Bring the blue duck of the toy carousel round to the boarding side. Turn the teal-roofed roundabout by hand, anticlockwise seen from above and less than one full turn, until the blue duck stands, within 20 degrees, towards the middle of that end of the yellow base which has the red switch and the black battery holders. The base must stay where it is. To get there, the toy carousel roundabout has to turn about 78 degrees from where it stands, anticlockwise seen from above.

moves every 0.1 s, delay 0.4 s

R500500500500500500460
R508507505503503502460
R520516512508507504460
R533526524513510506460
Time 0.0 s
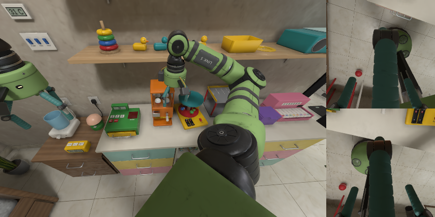C544 R511579345500600500567500575102e574551334 L419559304500600500567500574102e410514235

R543530535515512507460
R546532546516513508460
R545531554517513508475
R542531560517514508500e519488468
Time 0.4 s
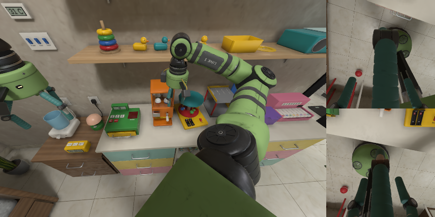C544 R515583348497600506571498571048e583544326 L419559304500600500567500574102e410514235

R539531563517514508500e511496481
R535532564517514508500e506503492
R531534565518513508500e501509502
R525533561518513508500
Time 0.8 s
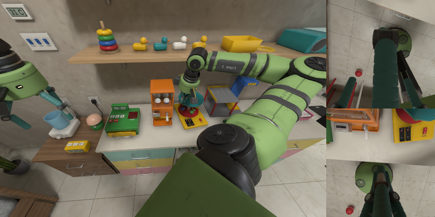C544 R527592361492597522579493561002e591535314 L419559304500600500567500574102e410514235

R519531555518513508500
R512524540514511506500
R506515523
hold
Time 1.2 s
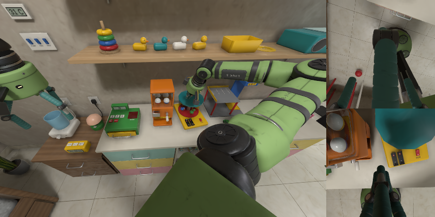C544 R538602381488591540588491546002e594535309 L419559304500600500567500574102e410514235

hold
hold
hold
hold
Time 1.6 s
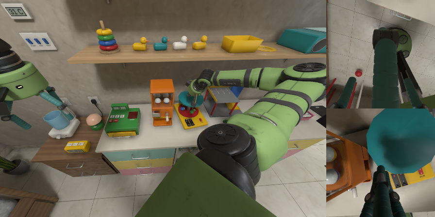C544 R543610392488583554593490535002e593538312 L419559304500600500567500574102e410514235

R500502502
R503511509
R506522515
R507530518
R507532516
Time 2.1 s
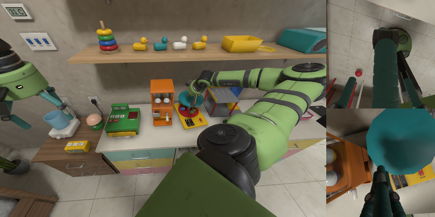C544 R543610393488583554593490535002e593538313 L419559304500600500567500574102e410514235

R505528511
R504522506
R505513501
R508506497
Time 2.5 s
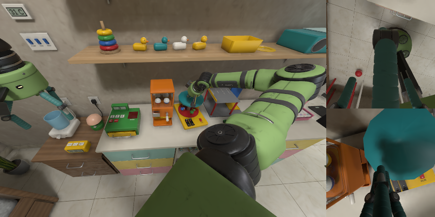C544 R544615397488583554593490535002e591540316 L419559304500600500567500574102e410514235

R514504494500501500500
R518505493
R522505494
R524505495
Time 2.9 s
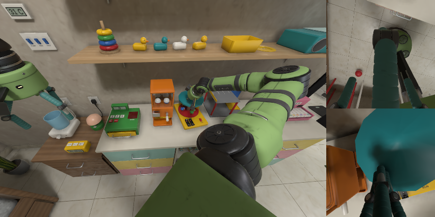C544 R545622399488583555593490535002e589542319 L419559304500600500567500574102e410514235

R524505497
R525505500
R525505501
R525505503e503499495
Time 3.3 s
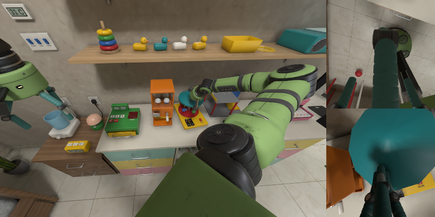C544 R550622398488582556593490534002e591540316 L419559304500600500567500574102e410514235

R525505504
R523505506
R521504507
R517504507
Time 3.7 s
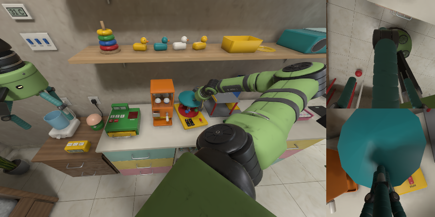C544 R557623398488582555593490534002e592538314 L419559304500600500567500574102e410514236

hold
hold
R502503501
hold
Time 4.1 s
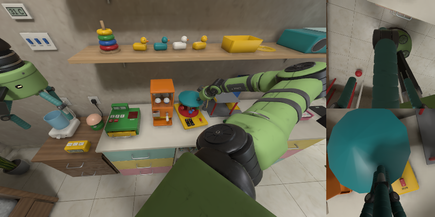C544 R565623399488582555594491534002e592538313 L419559304500600500567500574102e410514236

hold
hold
hold
R500490497
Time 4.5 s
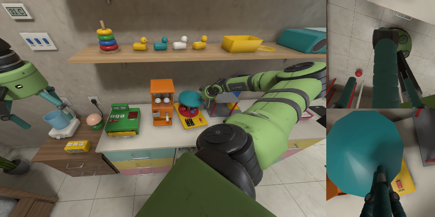C544 R567623400488582555594490534002e592538313 L419559304500600500567500574102e410514235

R501476493499500500540
R503462485500500500540
R506456474500500500540
R508459463500499500540
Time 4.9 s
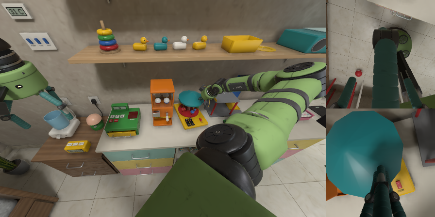C544 R567623400488582555594490534002e592538313 L419559304500600500567500574102e410514235

R509466456500499500540e513474454
R509476455500500500540e511478455
R508484460500500500535
R506492472
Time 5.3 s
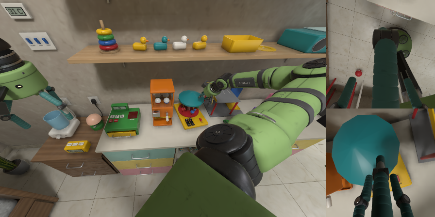C544 R568613395489583555594490534050e595533307 L419559304500600500567500574102e410514235

hold
hold
hold
hold
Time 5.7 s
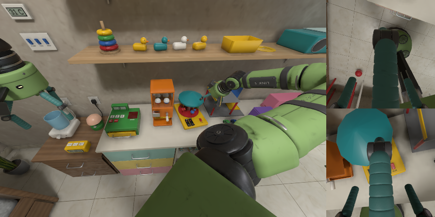C544 R571605382489583555593490534100e598525293 L419559304500600500567500574102e410514235

hold
hold
hold
R500500500
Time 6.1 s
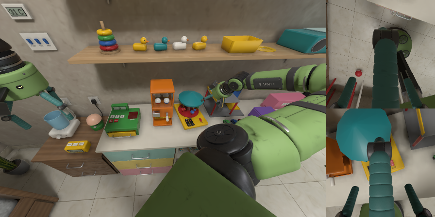C544 R572604379489583555593490534100e599524290 L419559304500600500567500574102e410514235

hold
hold
hold
hold
hold
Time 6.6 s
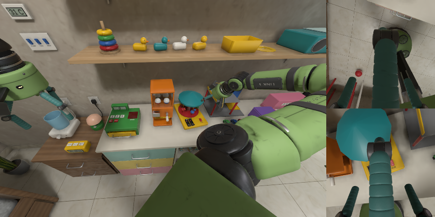C544 R572604379489583555593490534100e599524290 L419559304500600500567500574102e410514235

hold
hold
hold
hold
